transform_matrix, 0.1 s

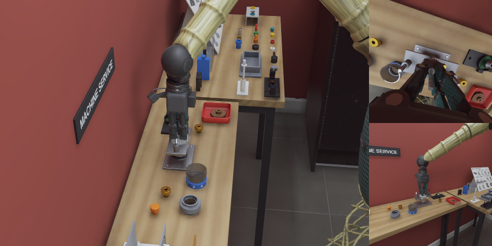R 719 -31 99, 0 -1 -100, -5 -100 1, 16. Camera 585 1256 1002, 8 -83 -56, -100 -9 -1
matrix: 0.999 -0.051 -0.004 0.719 -0.051 -0.999 -0.012 -0.031 -0.004 0.013 -1.000 0.099; gripper: 0.016

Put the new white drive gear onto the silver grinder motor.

matrix: 0.999 -0.051 -0.003 0.720 -0.051 -0.999 -0.013 -0.031 -0.003 0.013 -1.000 0.099; gripper: 0.034
